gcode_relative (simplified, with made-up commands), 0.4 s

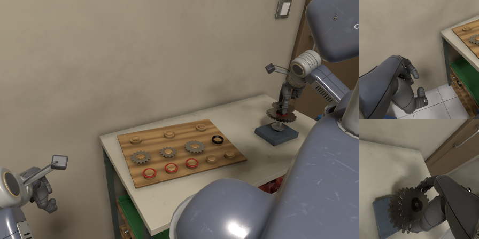R 391 -547 942, 0 0 -100, 54 -84 0, 80, tips 14 -1 124, 24 94 126, 7 94 125, -10 43 56, -22 42 50. L 502 302 913, 6 -33 -94, -98 15 -11, 11, tips 17 -28 107, 18 -65 108, 6 -44 74, -10 -40 66, -21 -39 60. Base. Camera -21 383 1405, 63 -58 -51, -66 -75 4

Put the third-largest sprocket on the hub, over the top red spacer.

T1 G91 G1 X0.0 Y-0.7 Z-15.0 A0.0 B0.0 C0.0 S65.8
T1 M100 (thumb) 1.5 0.7 0.0
T1 M100 (index) -1.5 0.5 0.1
